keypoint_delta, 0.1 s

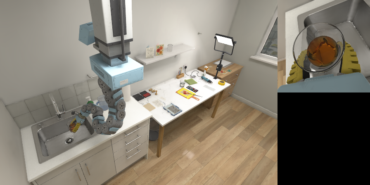R -607 1095 989, -63 68 -37, -51 0 86, 70. Base. Camera 1361, 0 58 82, 100 0 0

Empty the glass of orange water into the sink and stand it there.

R493501502487501515503499502 B500500500
